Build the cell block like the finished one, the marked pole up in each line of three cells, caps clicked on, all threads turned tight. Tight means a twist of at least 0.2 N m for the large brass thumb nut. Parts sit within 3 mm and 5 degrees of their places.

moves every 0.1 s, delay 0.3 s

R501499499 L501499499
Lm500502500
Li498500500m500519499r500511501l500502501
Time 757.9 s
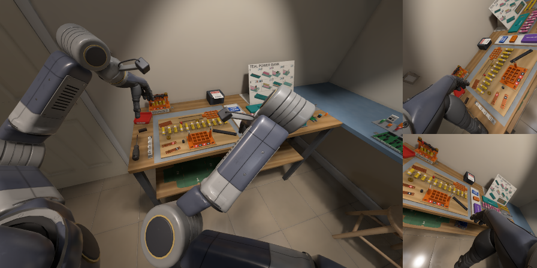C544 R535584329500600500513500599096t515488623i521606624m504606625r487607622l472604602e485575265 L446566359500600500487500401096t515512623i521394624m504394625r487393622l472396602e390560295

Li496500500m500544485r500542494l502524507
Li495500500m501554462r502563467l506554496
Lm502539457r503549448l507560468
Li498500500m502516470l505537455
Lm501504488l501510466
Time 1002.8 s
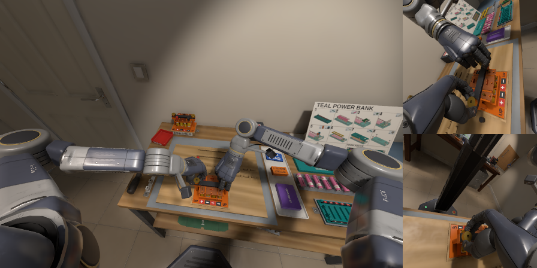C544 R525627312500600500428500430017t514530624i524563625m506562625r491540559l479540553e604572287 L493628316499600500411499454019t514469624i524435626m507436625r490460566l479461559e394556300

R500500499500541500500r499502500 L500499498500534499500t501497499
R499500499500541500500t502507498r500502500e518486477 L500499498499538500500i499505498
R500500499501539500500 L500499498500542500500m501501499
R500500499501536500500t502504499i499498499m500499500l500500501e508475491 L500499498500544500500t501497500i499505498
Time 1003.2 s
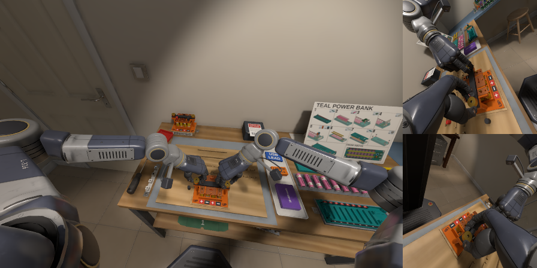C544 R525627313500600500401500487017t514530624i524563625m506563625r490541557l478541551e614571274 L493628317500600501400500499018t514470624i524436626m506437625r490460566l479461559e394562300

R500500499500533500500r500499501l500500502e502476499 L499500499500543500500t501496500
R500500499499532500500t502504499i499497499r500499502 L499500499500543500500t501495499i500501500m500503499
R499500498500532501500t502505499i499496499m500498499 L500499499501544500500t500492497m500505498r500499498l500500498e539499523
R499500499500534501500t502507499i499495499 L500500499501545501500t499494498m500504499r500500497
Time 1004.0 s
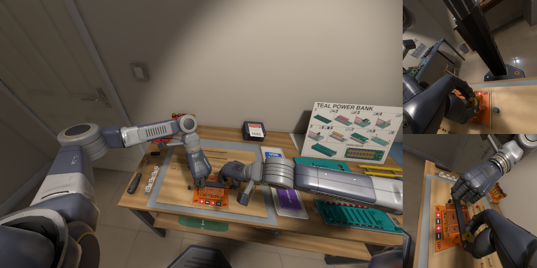C544 R525627312500600500442500581018t514530624i524563625m506563625r490542559l478541553e615568273 L493628316500600500475500597018t517470624i523438625m507437625r490460564l479461557e422568318

R499499499501544499500t502507498i500496499m500498499e455525538 L500500498501546501500t497493498i500501499r500500497l500499498e539472507
R500499499500539499500t502506498i500497499m500499499e458515531 L500499498501540501500t497494498i500500499r500499498l500500498e532474503
R500500499500524499500r500499501l501500501 L500499498500524500500t496495499m499502499r499499499l500499499
Rt503506499i499498499 Lt496494498r499498499
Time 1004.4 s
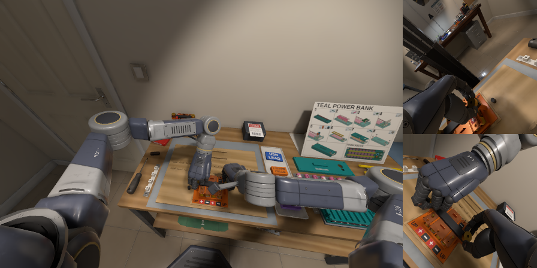C544 R524627312499600500505500600017t514530624i523563625m506562625r490543556l478541551e600580287 L493627316500600500548500588018t517470624i524438625m507438625r491460560l479460554e440558322

Rt503509498i499497499 L499500498501501500500t497491498i499502500m500504499
Rt503508499m500499500 Lt497490497m500504498r500499499l500500499
Lt497489497i500503500m500505498r500499498l500500498
Rt503509498m500498499r499501499 Lt497490497i500502499m500504498e497508500
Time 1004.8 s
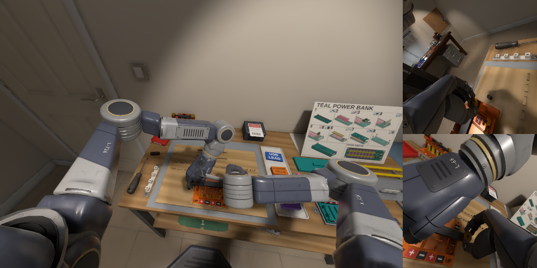C544 R525627312500600501533500594018t514529624i524563625m506562625r490542557l479541552e593583292 L493627316500600499571500570018t516471624i524438625m506437625r490458558l479459553e444556322

Ri499496499l500500499e500496501 Lt497491498m500503499e495521500
Lt497492498i499500500e493529499
Rt502507498i500496499m500499500 Lt497493498i500501500e495529498
Rt501503499i500498499 Lt499497499i500501500m500501499
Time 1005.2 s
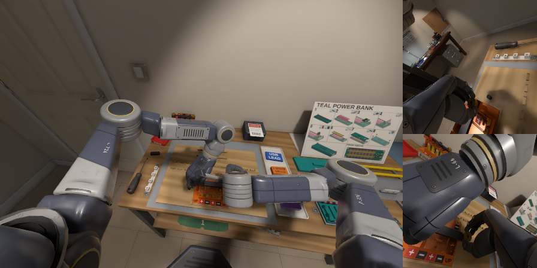C544 R525626312500600500533500594017t515530624i524563625m506562625r490543557l479541552e593582292 L493627316500600500572500570017t516470624i524439625m506438625r490457556l478459551e443559322

Rt500499500i500501500m500501500l500500501 Lt501500500i501500500m500500499
R499497499t500499500i500502500m500502500 L500497498t500501500i500498500m500498500
R499495499t500498500i500503500m500504500e500492503 L500495499t500502500i500497500m500497500e500494502
R500492499500490500500t500497500i500504500m500504500e511484498 L499492499501490500500t499503500i500496500m500496501e494495499
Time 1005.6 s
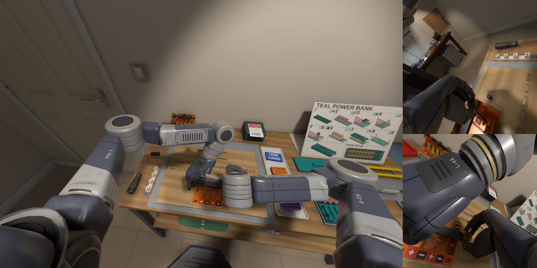C544 R525628312500600500533500594018t515529624i524563625m506562625r490543556l478541551e593582292 L493628316500600500571500570019t516471624i524438625m507437625r490457556l478459551e442568322

R500491499500476500500m500503500e527480486 L499491498500475500500m500497500e486500498
R500493499500462500500m500502500r500500503l500500502e541478470 L500493498500462500500i500497500m500497500r500501502l500500503e476505496
R500495498499452500500m500502500r500498506l501498505e548476457 L500495499501452500500t499501500r500502506l500501503e467507493
R500496498500451500500i500501500r500499503l501499504e542476455 L499497499500451500500i500498500r500500505l501502506e462509490
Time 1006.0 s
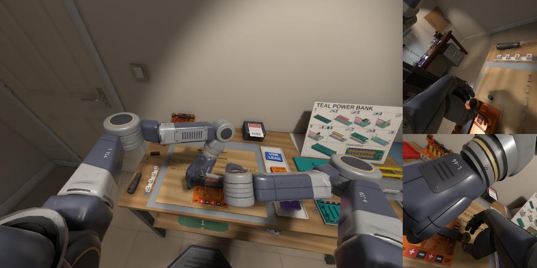C544 R525624312500600500522500598025t515526624i524567625m506566625r489543556l478541552e598576290 L493625316500600500563500578025t516474625i524435625m507434625r490457556l478459551e439566322

R500498498500456501500r501497504e528475463 L499498499500456499500r500501503
R499500499500459501500r501498504l500500502 L499499499500460499500r500500502l500500503
R499500500500462501500 L499500499500463500500r500500502l500500502e468507486
R500499500500466501500r500500502l500500502 L499500500500466500500r500500502
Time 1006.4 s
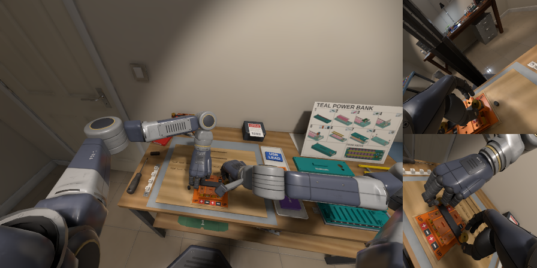C544 R524623312501600500455501589028t515525624i524568625m506569625r490542561l478540556e615565274 L493623316499600500498500600029t515475625i524432625m507431625r490459562l479460556e423569318

R500499501500468501500r499501501l501499502 L499500499500467500500r500500502e471503484
R500499500500466500500 L499500499500467500500l500500501
R499499499500464500500e495520509 L499500499500465500500r500501501e471499481
R499499498500463501500 L500500499501463499500r500501501
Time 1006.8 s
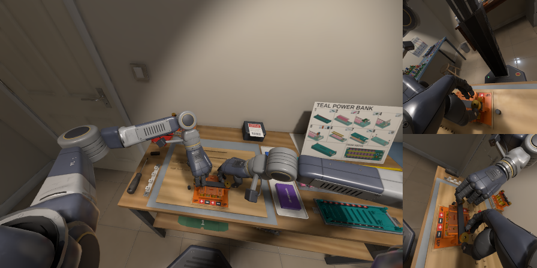C544 R525623312501600500414501552029t515525624i524569625m506569625r490540565l478540558e618557270 L493623316500600500445500584029t515475625i524431625m507431625r490459564l478461559e410572311

R499500498500461501500e487520519 L499499499501462500500
R500500499500459500500 L499499499500460500500
R500499499500457500500e476509530 L500499499500458499500e481482484
R499500499500460500500 L500499499500460499500
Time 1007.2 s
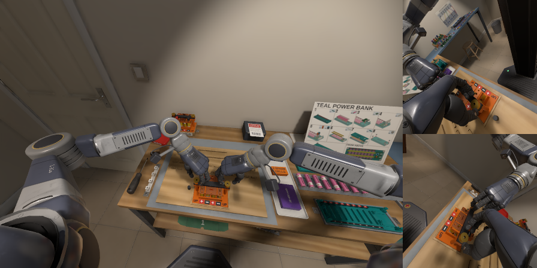C544 R525623312500600500400500499029t515525624i524569625m506569625r490540566l479539559e614565275 L493623316500600501409499542029t515475625i524431625m507431625r490460566l478461560e397570303

R500500499501464500500e475500527 L500499498500464500500e494488494
R500500499501466500500 L501500498500466500500
R500500499500465499500 L501500499500465500500
R500500499500463499500e470495524 L501500499500463500500
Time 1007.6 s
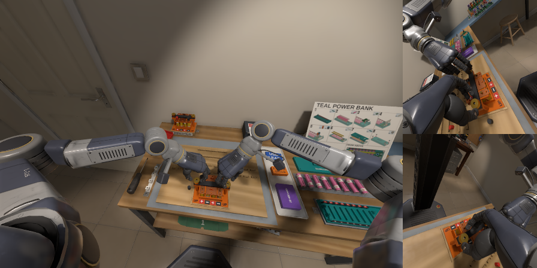C544 R525623312499600500419499441029t515525624i524569625m506569625r490540566l479539559e604568287 L493623316499600501402500482029t515475625i524431625m507431625r490460566l478461560e392563298

R500499499501462500500 L500499500500461499500
R501499499501458500500e466488522 L500499500501457500500
R500500499500452499500e461468521 L501499500500451500500
R500501499500452499500e460459518 L501500500500450500500
